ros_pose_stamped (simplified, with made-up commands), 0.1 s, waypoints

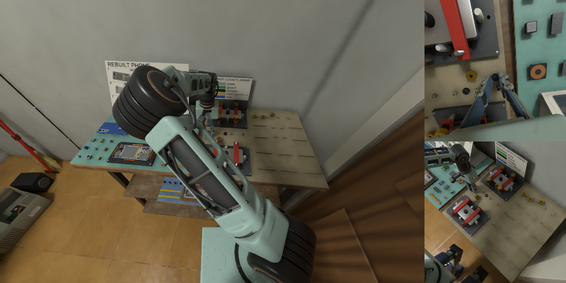R 526 156 11, 0 0 -100, -2 100 0, 18. Base. Head 0 49. Camera -2 135 559, 66 0 -75, 0 -100 0
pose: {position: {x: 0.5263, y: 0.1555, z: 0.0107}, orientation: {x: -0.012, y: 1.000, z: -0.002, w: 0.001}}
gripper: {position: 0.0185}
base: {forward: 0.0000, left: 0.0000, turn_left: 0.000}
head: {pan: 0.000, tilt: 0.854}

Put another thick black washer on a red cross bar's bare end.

pose: {position: {x: 0.5235, y: 0.1545, z: 0.0410}, orientation: {x: -0.016, y: 1.000, z: -0.001, w: 0.001}}
gripper: {position: 0.0089}
base: {forward: 0.0004, left: -0.0008, turn_left: 0.001}
head: {pan: 0.000, tilt: 0.851}
